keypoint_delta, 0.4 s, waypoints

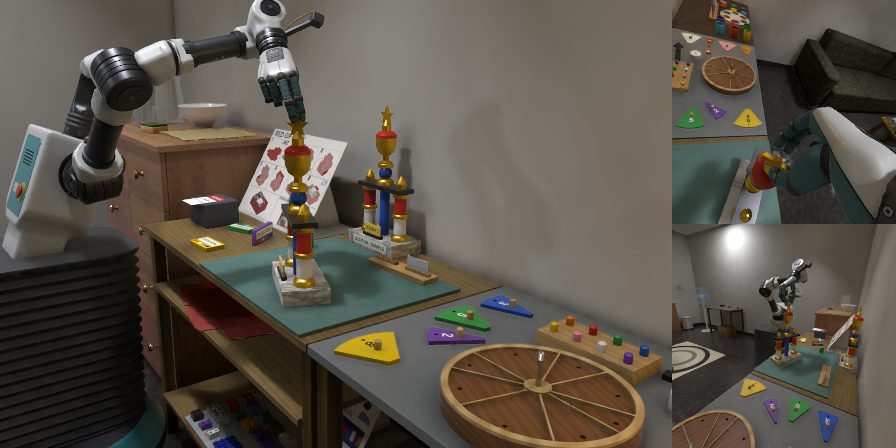R -77 107 1211, 24 97 1, 5 0 -100, 25, tips 15 26 124, 24 67 126, 6 66 125, -10 40 62, -22 40 56. Base. Camera 1210, 0 27 96, 100 0 0

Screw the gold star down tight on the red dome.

R518455493459504506493504525t500501500i500500500m500500500r500500504l501499504 B500500500
